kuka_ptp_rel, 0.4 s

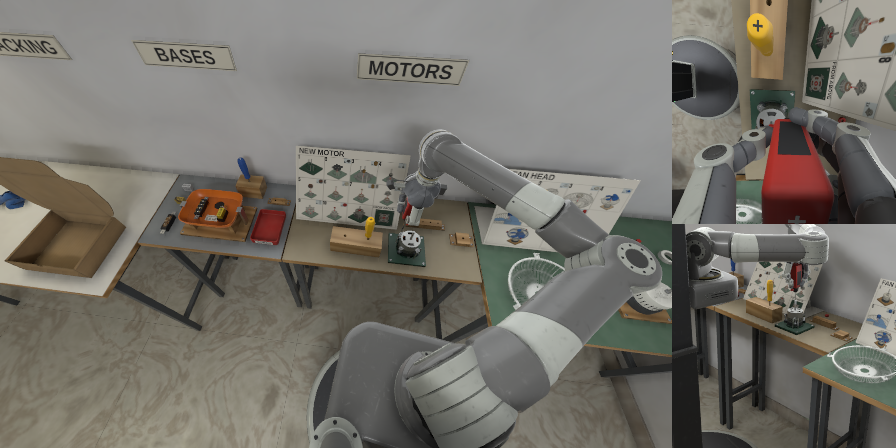R joints 50 89 95 113 128 -112 -88, 566 69 209, 5 3 -100, 99 12 5, 35, tips 0 -24 175, 30 15 176, 0 35 179, -30 16 177. Torso joints 854. Base. Camera 9 175 911, 54 14 -83, 26 -97 0

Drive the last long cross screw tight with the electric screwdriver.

PTP_REL {A1 0.12, A2 -0.29, A3 -0.18, A4 -0.01, A5 0.67, A6 -0.12, A7 -0.03}
GRIP(20.2)
